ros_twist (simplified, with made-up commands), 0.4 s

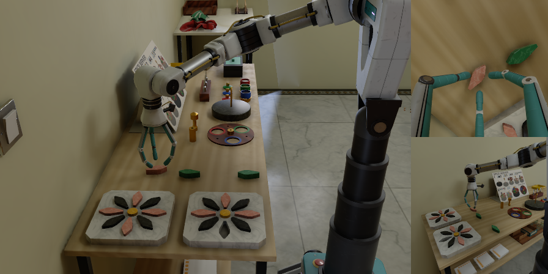R 665 -32 47, 0 0 -100, -41 91 0, 43, tips 0 -28 199, 24 14 199, -24 14 199. Camera 343 1148 784, 12 -87 -47, -99 -12 -2

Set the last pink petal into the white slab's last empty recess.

twist: {linear: {x: 0.000, y: -0.001, z: -0.026}, angular: {x: 0.00, y: 0.00, z: 0.01}}
gripper: {position: 0.043}
thumb: {thumb_x: 0.000, thumb_y: 0.000, thumb_z: 0.000}
index: {index_x: 0.000, index_y: 0.000, index_z: 0.000}
middle: {middle_x: 0.000, middle_y: 0.000, middle_z: 0.000}
